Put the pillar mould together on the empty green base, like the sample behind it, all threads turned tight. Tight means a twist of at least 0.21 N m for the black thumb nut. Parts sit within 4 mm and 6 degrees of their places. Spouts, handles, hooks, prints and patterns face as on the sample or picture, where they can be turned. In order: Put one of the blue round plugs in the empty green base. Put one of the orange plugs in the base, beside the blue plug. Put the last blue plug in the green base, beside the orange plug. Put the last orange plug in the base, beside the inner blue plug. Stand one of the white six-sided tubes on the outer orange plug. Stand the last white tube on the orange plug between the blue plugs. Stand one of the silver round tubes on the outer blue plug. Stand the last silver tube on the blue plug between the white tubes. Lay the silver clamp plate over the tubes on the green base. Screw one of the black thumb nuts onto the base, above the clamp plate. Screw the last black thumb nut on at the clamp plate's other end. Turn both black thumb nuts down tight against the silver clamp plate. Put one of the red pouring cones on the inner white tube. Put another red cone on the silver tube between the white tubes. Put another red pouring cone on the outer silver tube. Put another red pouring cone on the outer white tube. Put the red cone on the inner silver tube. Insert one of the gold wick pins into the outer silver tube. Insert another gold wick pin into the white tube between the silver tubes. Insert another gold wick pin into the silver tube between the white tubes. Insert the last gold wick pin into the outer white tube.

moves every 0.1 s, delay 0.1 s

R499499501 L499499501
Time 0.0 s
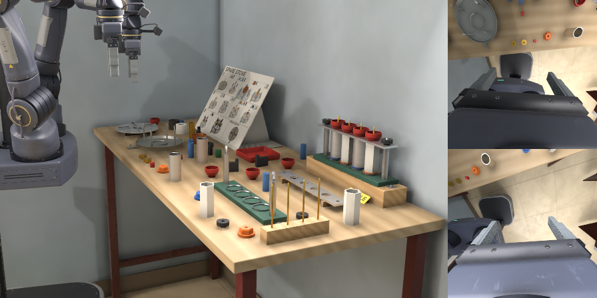C515 R427544620500600500523500403110e350493636 L425562712500600500523500403110e359493752

B504498503
B515493511
B529486522
R503501500 B541480532
B549477537
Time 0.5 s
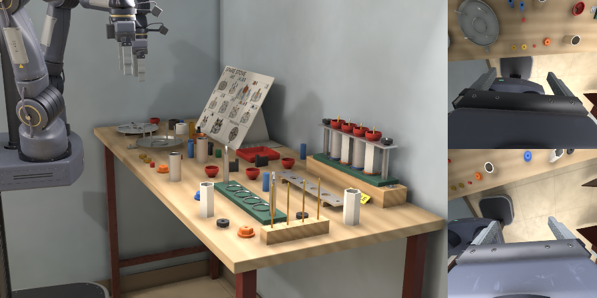C515 R442544623500600500528500404110e366493634 L436561715500600500528500404110e368493751

B552476539
B550477538
B542480533
B531485524
B516492512
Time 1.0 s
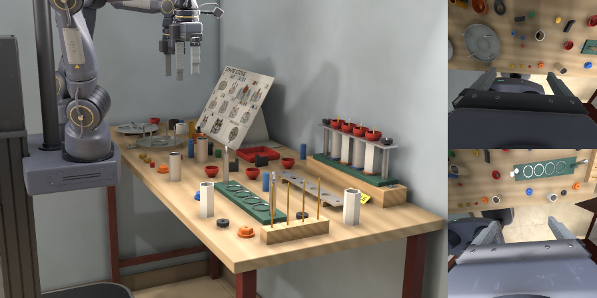C515 R479545633499600500540500408110e400493635 L461562723499600500540500408110e387493751

hold
L496499500
hold
hold
hold
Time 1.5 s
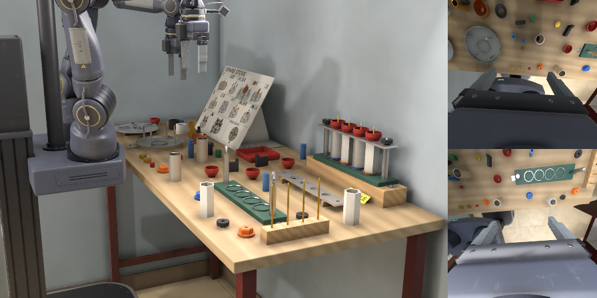C515 R479544633500600500541500409110e402493635 L461562724500600500541500409110e388493751

hold
hold
L498500502500500500460
L498501506500500500460
L498504515500501500460
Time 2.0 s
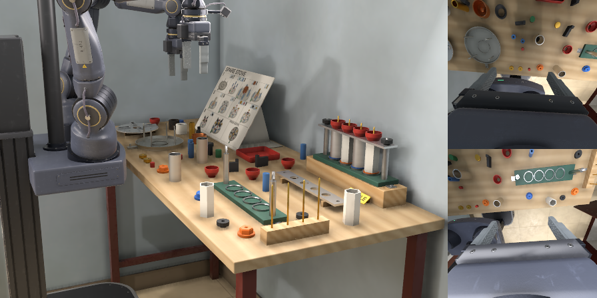C515 R480544633500600500541500409110e402493635 L461562724499600500541500409110e388493751

L497508525
L496512538500502500460
L495515547500503499466
L494517553500503500500
L494518555500503500500
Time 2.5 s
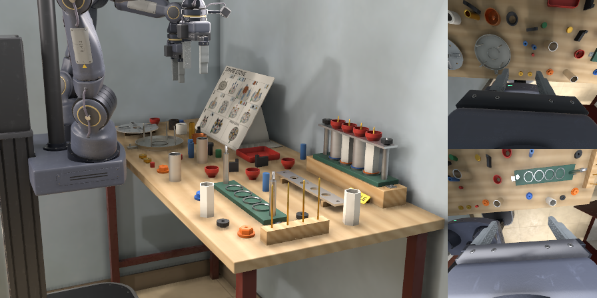C515 R480544633500600500541500409110e402493635 L460568741500600500537500407050e386493758

L495518555500503500500
L495518555500503500500
L495518555
L494518555500503500500
L495518555500503499500
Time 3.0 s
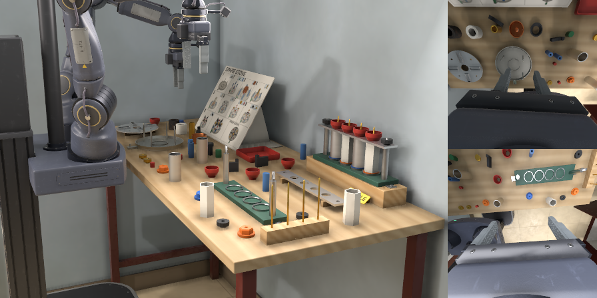C515 R480544633500600500541500409110e402493635 L458579773499600499532500405048e385494769

L495518555501503499500
L494518555501503500500
L495518554500503500500
L495518555500503500500
L495518553501503500500
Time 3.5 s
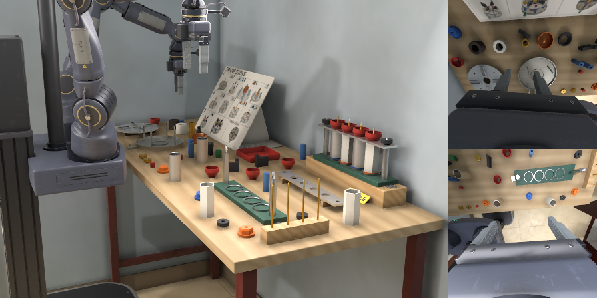C515 R480544633500600500541500409110e402493635 L456588800500600499527499404048e388497776

L495518553501503499500
L495518554500502499500
L495517553500502500500e517517520
L495518553501503500500e518519521
L495518554501503500500e516522524
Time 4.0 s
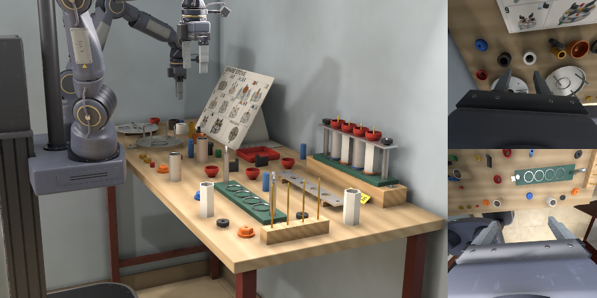C515 R479544633500600500541500409110e402493635 L454598828500600499522500402048e396504787

L495519554500503499500e515525527
L495521551500503499500e514528528
L495524547
L497530538501502500500
L498535528
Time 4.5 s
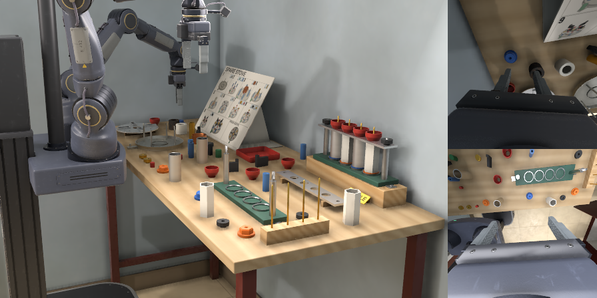C515 R479544633500600500541500409110e401493635 L452612857500600499517499401048e405521803

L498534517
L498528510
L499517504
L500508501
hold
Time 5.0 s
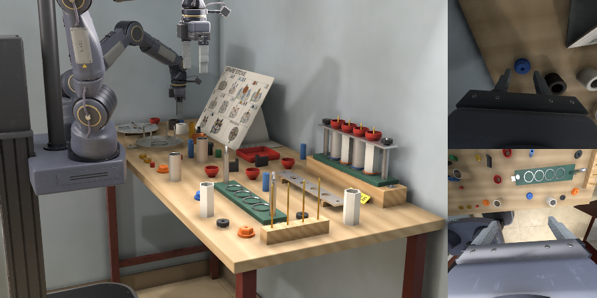C515 R479544633500600500541500409110e401493635 L452624863500600500516500401048e408530808

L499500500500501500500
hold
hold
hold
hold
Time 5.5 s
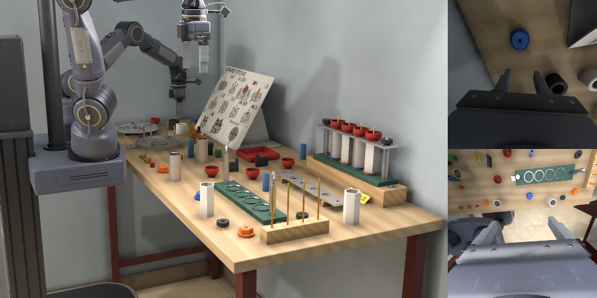C515 R479544633500600500541500409110e401493635 L452625863500600500515500401048e408530809

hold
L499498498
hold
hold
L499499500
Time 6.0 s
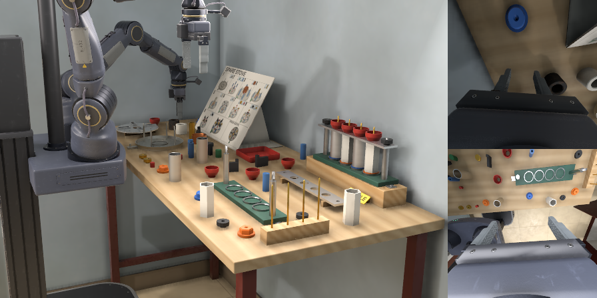C515 R479544633500600500541500409110e401493635 L452624863500600500515500401048e408530808

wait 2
L499498499
L498494499
L497485497
L495475494
L491463489
L487457483
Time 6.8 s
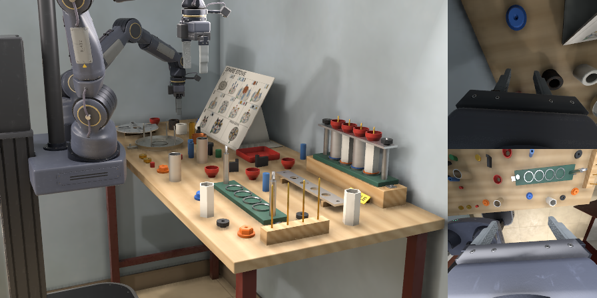C515 R479544633500600500541500409110e401493635 L451619861500600500515500401048e406526807

L482453477
L478456473
L476459471
L476462470
L481470475
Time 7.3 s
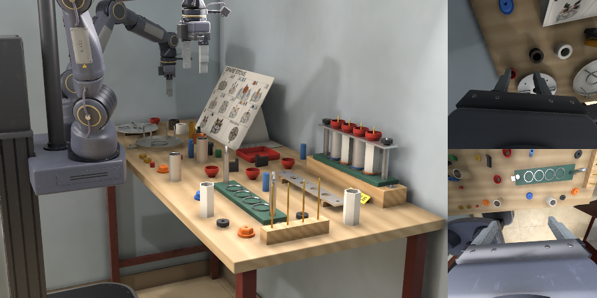C515 R479544633500600500541500409110e402493635 L440594848500600500515500401048e388505794

L485477481
L490486489
L495494495
L498498498
L499499499
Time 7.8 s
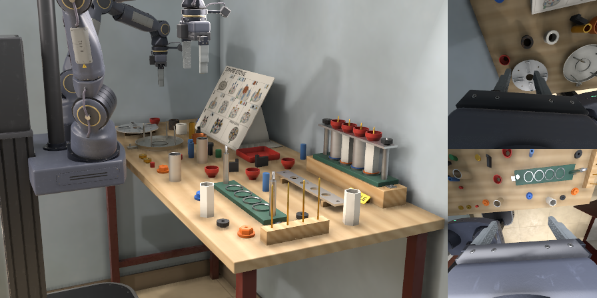C515 R479544633500600500540500409110e402493635 L434586841500600500515500401048e382500790

hold
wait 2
L500500501
L503502502500499499500
L509506507500498498500
L516510512501497498500
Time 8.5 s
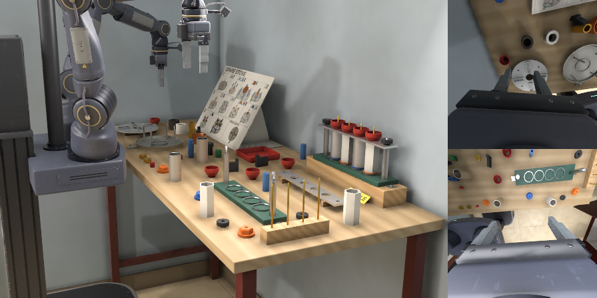C515 R479544633500600500541500409110e402493635 L435586842500600500516500401048e382501790

L526515519501495497500
L533519524501494496500
L535521527501493495500
L537522528502493495500
L537522528502493495500
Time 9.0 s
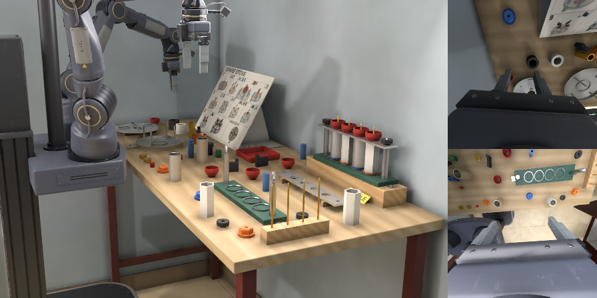C515 R480544633500600500541500409110e402493635 L449595852506600501525500403048e396510797

L539524528502493495500
L536526527502493495500
L534529525502494495500
L527532521502495496500
L521535516502496497500
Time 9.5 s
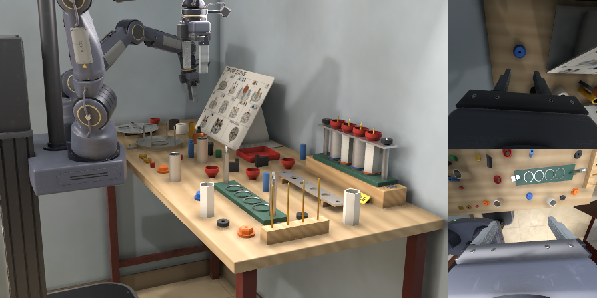C515 R479544633500600500541500409110e401493635 L469609866513599505537500407048e411531807

L513532510501497498500
L508526506501498498500
L503515502
L500506500
L499501500
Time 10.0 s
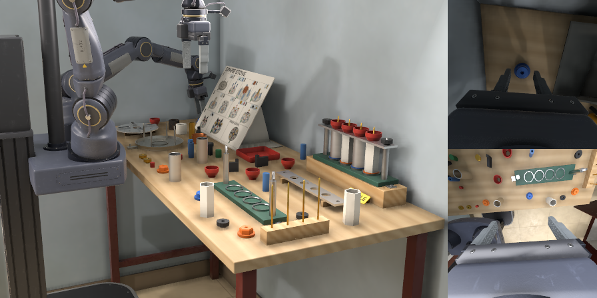C515 R479544633500600500541500409110e401493635 L476624872516598507541500409048e416545811

hold
hold
hold
hold
L499501499
L499504499
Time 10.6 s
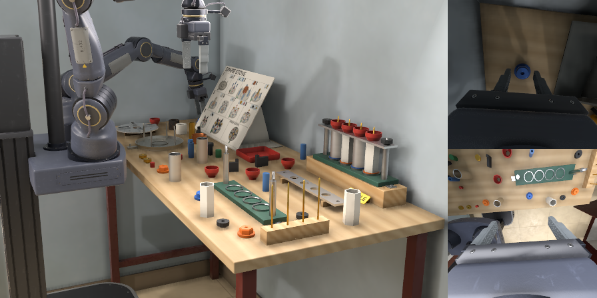C515 R479544633500600500541500409110e401493635 L476624872516598507541500409048e416545811

L499510499
L500515499499500501460
L500513499499500501460
L499508499500500500460
hold
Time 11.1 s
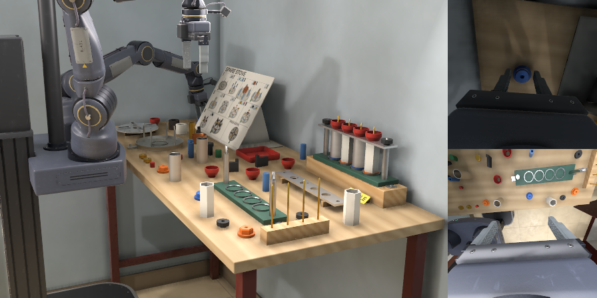C515 R480544633500600500541500409110e401493635 L476630872515599507541500409048e417549812

L499500499500500500460
L500499500500500500469
hold
hold
L499499499
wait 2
